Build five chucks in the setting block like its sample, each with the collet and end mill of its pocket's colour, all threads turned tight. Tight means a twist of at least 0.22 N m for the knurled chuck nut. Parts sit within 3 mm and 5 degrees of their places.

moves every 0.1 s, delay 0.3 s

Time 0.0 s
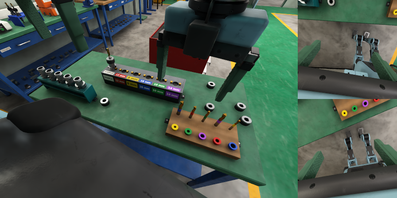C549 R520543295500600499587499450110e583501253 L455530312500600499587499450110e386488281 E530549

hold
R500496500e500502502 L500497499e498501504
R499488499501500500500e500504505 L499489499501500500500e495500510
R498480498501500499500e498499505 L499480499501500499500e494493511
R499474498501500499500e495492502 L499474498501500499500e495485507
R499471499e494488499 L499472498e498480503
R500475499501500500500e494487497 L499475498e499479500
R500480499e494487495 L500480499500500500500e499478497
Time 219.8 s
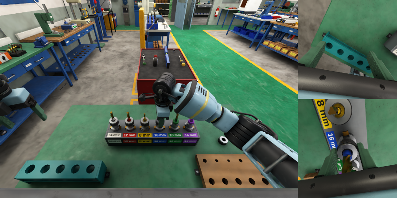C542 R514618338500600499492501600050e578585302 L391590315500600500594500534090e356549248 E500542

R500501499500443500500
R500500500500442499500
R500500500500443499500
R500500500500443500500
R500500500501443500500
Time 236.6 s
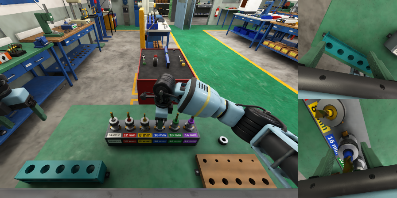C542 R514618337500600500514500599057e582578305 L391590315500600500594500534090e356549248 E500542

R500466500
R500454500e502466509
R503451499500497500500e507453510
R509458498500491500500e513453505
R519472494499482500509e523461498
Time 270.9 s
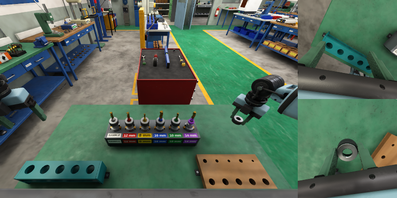C542 R609618342501600501566500425043e636559268 L391590315500600500594500534090e356549248 E500542

R445469496500459500500
R444472496500459500500
R444475496500459500500
R445483496500462499500
R448491496500466499500e474494527
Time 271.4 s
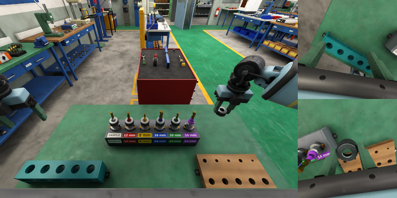C542 R580600340500600501600500495043e629554279 L391590315500600500594500534090e356549248 E500542

R460499497500476500500e479497520
R474504498500488501500e486501512
R487504499500496501500
hold
R500500500500500500500
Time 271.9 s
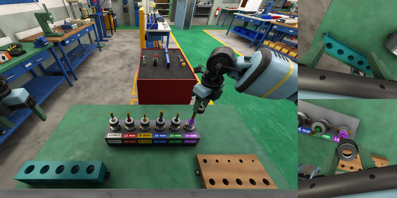C542 R554594338501600500586499551043e617551293 L391590315500600500594500534090e356549247 E500542

hold
R500500500500498500500
R501504500500488500500
R502509500499480500500
R501512499499485500500
R500513499
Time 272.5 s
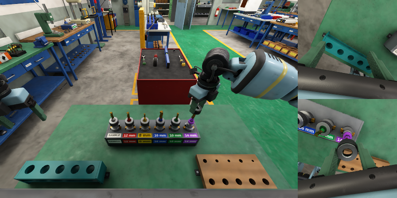C542 R552595338500600500584500554043e615552294 L391590315500600500594500534090e356549248 E500542

R500513500
R500513500
R500517500
R500522500
R500525500
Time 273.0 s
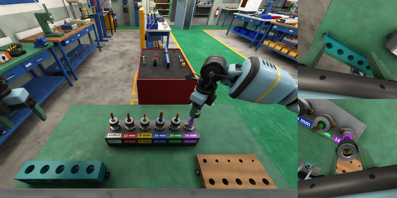C542 R552602337500600499572500570043e615555294 L391590315500600500594500534090e356549248 E500542

R500523500
R500514499
R500504499
hold
hold
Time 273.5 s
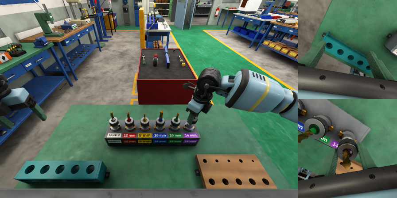C542 R552613337500600499572500570043e615560293 L391590315500600500594500534090e356549248 E500542

R500502501501500500500
R499504502
R499505501
R500505500500504500500
R500503500500524500500
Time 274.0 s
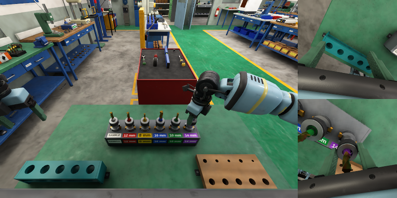C542 R552615338500600500572500570043e615561293 L391590315500600500594500534090e356549248 E500542

R500502500500546500500
R500502500500556500500
R500502500500558500500
R500502500500559501500e500502500
R500502500500559501500
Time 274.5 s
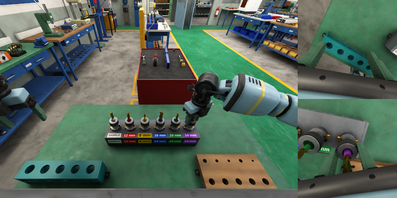C542 R552617338500600500595500531042e615562293 L391590315500600500594500534090e356549248 E500542

R500502500499559501500
R500502500500559502500
R500502500500559501500
R500502500500559501500
R500501500500559501500
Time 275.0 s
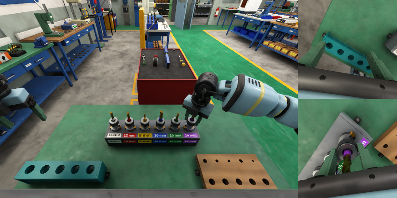C542 R552617338501600500563500422043e614564293 L391590315500600500594500534090e356549248 E500542

R500501500500559501500
R500501500500559501500
R500501500500559501500
R500501500500559501500e500503498
R500501500500558501500
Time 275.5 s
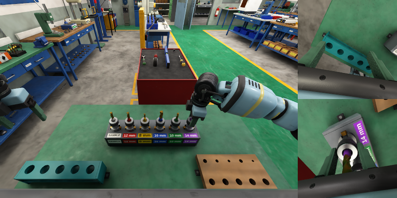C542 R552617338501600500470500405042e614567292 L391590315500600500594500534090e356549248 E500542

R500501500500558501500
R500501500500558501500
R500501500500558502500
R500501500500559502500
R499501500500559502500
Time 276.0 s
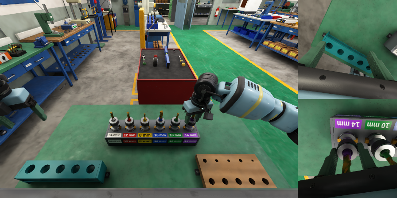C542 R552617338501600501401501484042e613570292 L391590315500600500594500534090e356549248 E500542

R499501500500558501500
R499501500500558501500
R499501501500558502500e499505499
R500501501500558502500
R500501501501554501500
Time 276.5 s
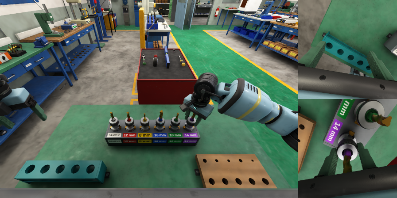C542 R552617338501600500441501581042e612574292 L391590315500600500594500534090e356549248 E500542

R500501500501534501500
R500501500501512501500
hold
hold
R500501499500492499511
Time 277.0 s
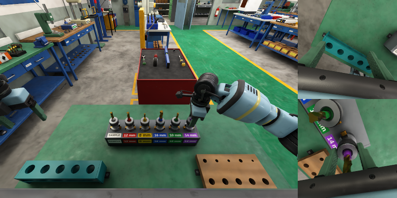C542 R552617338500600500521500598042e611577291 L391590315500600500594500534090e356549248 E500542

R500501497500481499500
R500500497501465500500
R500499499501450500500
R500500500500443499500
R500500500500442499500
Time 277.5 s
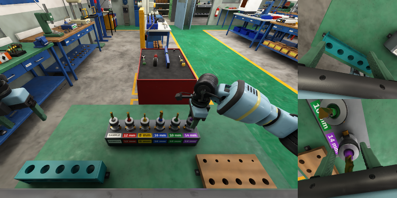C542 R552618337501600500502500600053e611576291 L391590315500600500594500534090e356549248 E500542

R500500500500442499500
R500499500500442500500
R500500500500442500500
R501500500501442499500
R500500500501442499500
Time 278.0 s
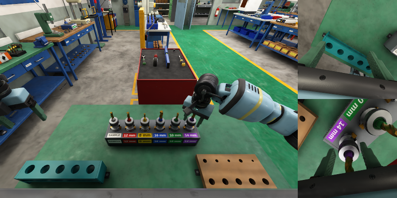C542 R552617337501600500414501550053e613573291 L391590315500600500594500534090e356549248 E500542

R500500500500441499500
R500500500500442499500
R500500500500442500500
R500500500500442500500
R501500500500442499500
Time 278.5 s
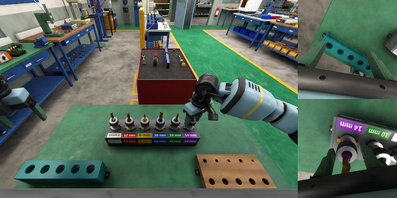C542 R552617337501600500416501446053e614570292 L391590315500600500594500534090e356549248 E500542

R500500500500442499500e501491501
R500500500500442499500
R500499500500442500500
R500500500500442500500
R500500500500442500500
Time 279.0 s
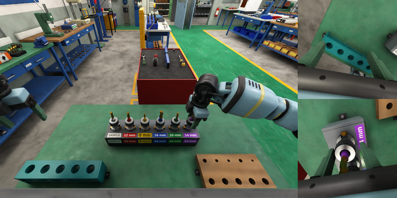C542 R552617337501600500510500400053e614566292 L391590315500600500594500534090e356549248 E500542

R500500500500441499500
R500500500501442499500
R500500500501448500480
R500500500500478500500
R500500500500512500500
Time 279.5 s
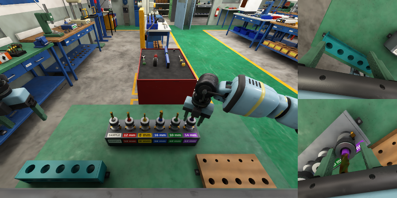C542 R552617337500600500593500464053e615564293 L391590316500600500594500534090e356549248 E500542

R500500500500538500500
R501500500499552500500
R501501500499557501500
R502501500500559501500e501502500
R502501499499559500500
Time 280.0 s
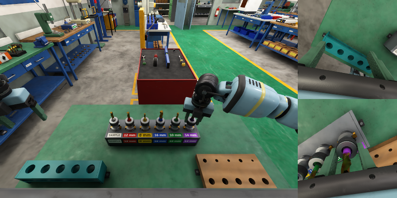C542 R552617337500600501592500460042e615564292 L391590315500600500594500534090e356549248 E500542

R502501499499559500500
R503501498499559500500
R503501498499559500500
R503502498498558500500
R502502497498559500500
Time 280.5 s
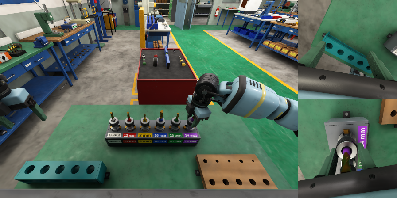C542 R551617337499600501506501400042e615566292 L391590315500600500594500534090e356549247 E500542

R502502497498559500500
R501502496498558500500
R501502496499558500500e499504499
R500502495499559500500e499504499
R500502495498559500500e498505499
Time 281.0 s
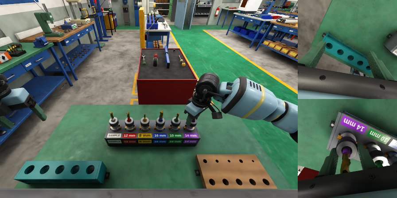C542 R552617337499600501414500448042e614569291 L391590315500600500594500534090e356549247 E500542

R499502495498558500500
R498502495498558500500
R498502495498559501500
R498502496499558501500
R498502496499558502500
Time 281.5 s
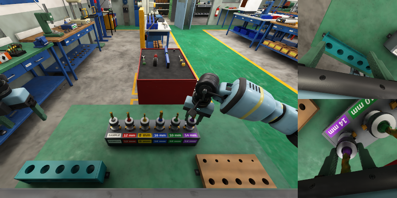C542 R552617338501600501421500562042e613572291 L391590315500600500594500534090e356549248 E500542

R498502497499559502500
R497502498499554501500
R497501498499534501500
R498501499500513501500
hold
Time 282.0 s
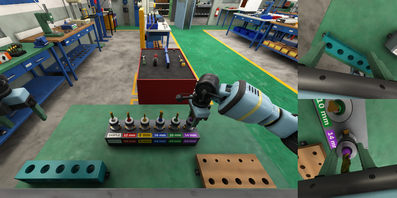C542 R552617337501600501507499600042e612576291 L391590315500600500594500534090e356549248 E500542

hold
R498501499500492501511
R498501499500481500500
R500500500500465500500
R500500500500450500500
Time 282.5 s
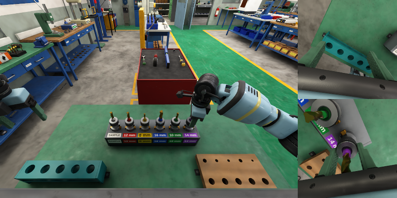C542 R552618337500600500523500597052e611577290 L391590315500600500594500534090e356549248 E500542

R500500500500443499500
R500500500500441499500
R500500500500441500500
R500501500500441500500
R500500500501441499500
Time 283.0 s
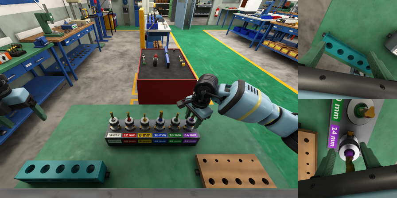C542 R552618337501600500447500585053e612575291 L391590315500600500594500534090e356549248 E500542

R500500500501441499500
R500500500500441499500e503490501
R501500500500441499500
R500499500500442500500
R500500500500442500500
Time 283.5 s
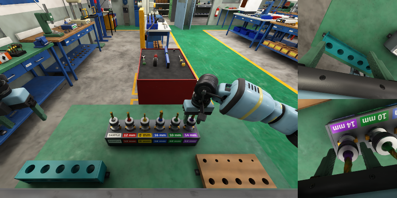C542 R552618337501600500400501490053e613571291 L391590315500600500594500534090e356549248 E500542

R500500500500441499500
R500500500500441499500
R500500500500441500500
R500500500500441500500
R500500500501441499500
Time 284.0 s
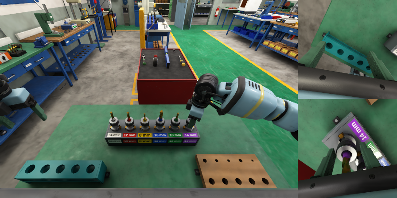C542 R552618337501600500465500407053e614567292 L391590315500600500594500534090e356549248 E500542

R500500500501441499500
R500500500500441499500
R500500500500441499500
R500500500500441499500
R500500500500448500481
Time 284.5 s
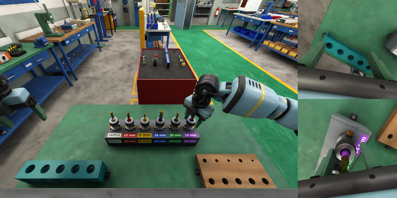C542 R552618337500600501568500427053e615565292 L391590315500600500594500534090e356549248 E500542

R500500500500477500500
R500500500500512500500
R501500500499538500500e500500501
R501500500499552501500
R501500499500557500500
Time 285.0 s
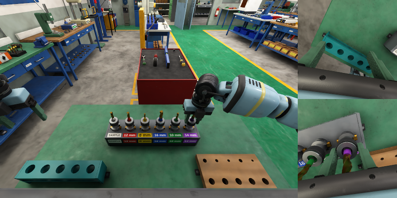C542 R552618337500600501600500492043e615564292 L391590315500600500594500534090e356549248 E500542

R501501499500559500500
R502501499499559500500
R502501499499559501500
R502501498499558500500
R502501498499559500500
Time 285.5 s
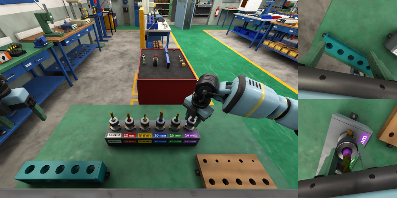C542 R552617337500600501548501412043e615565292 L391590315500600500594500534090e356549247 E500542

R502501498498558500500e499503500
R502501498498558501500
R501502497499559501500
R501502497499559500500
R500502497498558500500
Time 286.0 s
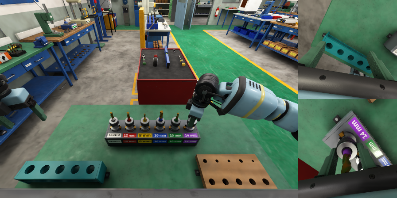C542 R552617337500600501444501417043e614568292 L391590315500600500594500534090e356549247 E500542

R500502497499558500500
R499502496499558500500
R499502496499558501500
R499502496499559501500e499505499
R499501497499558501500
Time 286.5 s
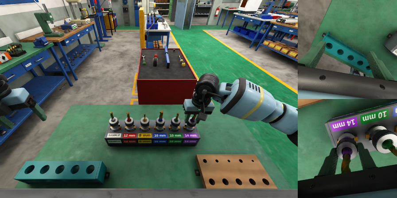C542 R552617338500600501401500512043e614571291 L391590315500600500594500534090e356549247 E500542

R498501497499558501500
R498501497499558501500
R498501498499558502500
R499501498499554502500
R499501499500534501500
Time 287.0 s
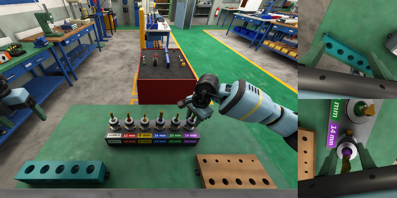C542 R552618337501600501465499594043e613574291 L391590315500600500594500534090e356549247 E500542

R499501499500513500500
hold
hold
R499501499500492500511
R499501499500481500500
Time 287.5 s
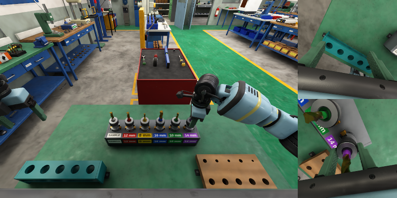C542 R552618337501600501528499596043e612577290 L391590315500600500594500534090e356549248 E500542

R499501499500464500500
R500500500500450500500
R500500500500443499500
R500500500500441499500
R500499500500441499500
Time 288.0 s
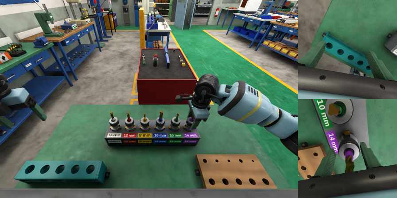C542 R552618337500600500488500599054e612576290 L391590315500600500594500534090e356549248 E500542

R500500500500441500500
R500500500500441500500
R500500500501441499500e503490501
R500500500501442499500
R500500500500441499500
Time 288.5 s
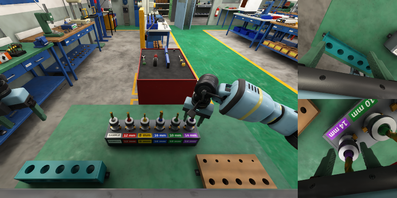C542 R552618337500600500406500534054e613573291 L391590315500600500594500534090e356549248 E500542

R500500500500441500500
R501500500500441500500
R501500500500441499500
R500500500500441499500
R499500500500441500500
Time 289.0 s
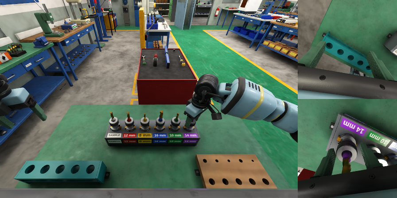C542 R552618337500600500428500431054e614569292 L391590315500600500594500534090e356549248 E500542

R500500500500442500500
R500500500501441499500
R500500500501441499500
R500500500500441499500
R500500500500441499500
